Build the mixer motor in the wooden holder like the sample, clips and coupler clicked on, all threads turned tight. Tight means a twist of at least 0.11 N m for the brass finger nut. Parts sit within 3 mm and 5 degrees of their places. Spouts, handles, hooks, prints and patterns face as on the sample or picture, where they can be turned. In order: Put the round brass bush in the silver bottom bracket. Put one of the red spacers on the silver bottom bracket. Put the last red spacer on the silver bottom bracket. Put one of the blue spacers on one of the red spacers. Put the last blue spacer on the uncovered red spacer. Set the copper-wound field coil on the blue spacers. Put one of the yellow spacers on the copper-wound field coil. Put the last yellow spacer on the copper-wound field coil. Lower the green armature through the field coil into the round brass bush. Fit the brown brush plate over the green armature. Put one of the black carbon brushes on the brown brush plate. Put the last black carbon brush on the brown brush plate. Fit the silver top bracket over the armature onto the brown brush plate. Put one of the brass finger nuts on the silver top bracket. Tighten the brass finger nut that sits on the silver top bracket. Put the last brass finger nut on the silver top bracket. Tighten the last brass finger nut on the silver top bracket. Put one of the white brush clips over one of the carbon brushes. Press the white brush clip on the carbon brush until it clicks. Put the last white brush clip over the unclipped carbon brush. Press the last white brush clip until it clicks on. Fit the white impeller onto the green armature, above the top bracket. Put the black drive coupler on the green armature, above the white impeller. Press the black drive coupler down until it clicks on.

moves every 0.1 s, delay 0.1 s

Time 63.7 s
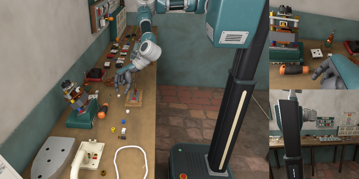C531 R482622445486593465413505550015t515526624i515567625m506544573r490541565l479539559e513544524

R514518460500486504500e510547483
R513521466500489503500e512544485
R508519478m500500501e511535490
R503515489e510528495
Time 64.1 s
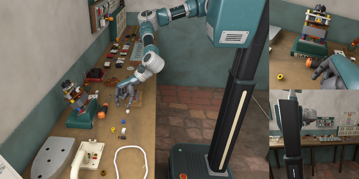C531 R485629429489593464405500531015t515526624i515567625m506543574r490541566l479539559e517562517

R501509496e507518499
hold
hold
R501500500500499500500
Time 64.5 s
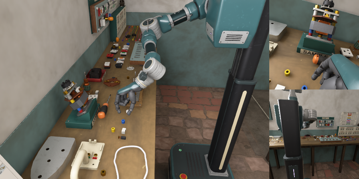C531 R486634426489593464405500530015t515526624i515567625m506543574r490541566l479539559e520570516

hold
hold
R500506498e504509499
R500512495e509520497
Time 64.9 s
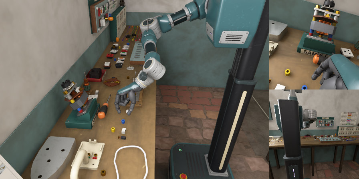C531 R486634426489593464404500529015t515526624i515567625m506543574r490541566l479539559e519570516

R500515494e512524495
R499514494t500502500e512522495
R499513495t500501500e511518495
R500510496t500506499i500495499m500500498r500500499l500500499e508513496
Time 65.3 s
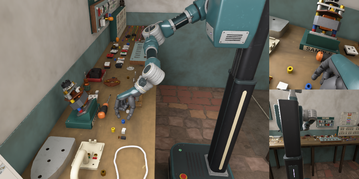C531 R485640424489593464404500529014t515526624i515567625m506543574r490541566l479539559e524579514

R500505498t500502500i500497500m499500500r500500501l500500501
Rt500502500i500499500m499500500r500499500l501500500
Rt500499501i500501501m500500501r500500501
R501500500t500501500i500499500
